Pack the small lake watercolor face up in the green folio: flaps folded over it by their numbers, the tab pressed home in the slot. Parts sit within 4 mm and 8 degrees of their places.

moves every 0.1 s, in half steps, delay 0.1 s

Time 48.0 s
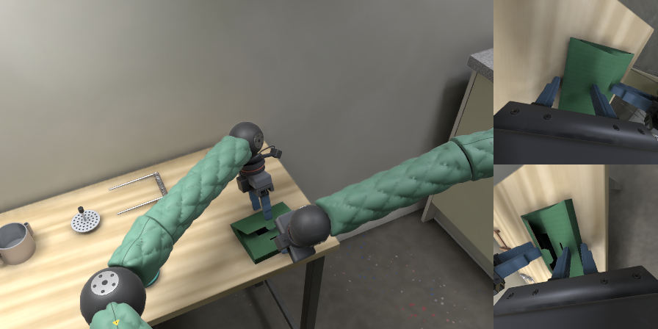C544 R518749434477588542540548422021e647660428 L506747458518593469544464418058e436696363

L499510494503504505508
L501510494505502505500
L505508495507502505500
L505508495
L505508493506500503500
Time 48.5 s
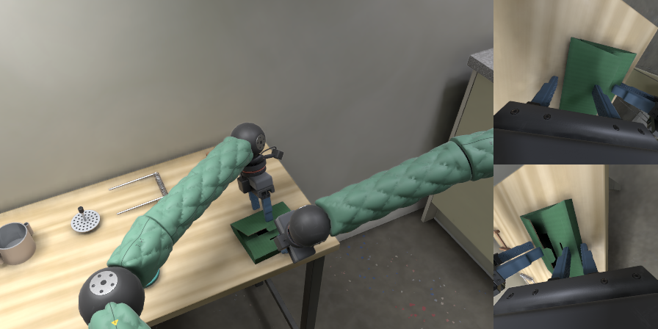C544 R517749434477588542540548422021e647660428 L506748458515595471544467416066e435695363

hold
L505508493504500503500
hold
hold
hold
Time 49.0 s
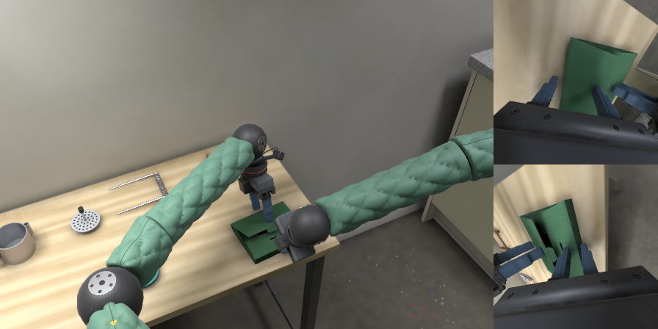C544 R518749434478588542540548422021e648660428 L506748458514595472544469416066e435695363

L503506490496498499500e513508506
L504506486490496497500e515512506
L504504486491496495500e513514506
L506502487494498497500
L506498485
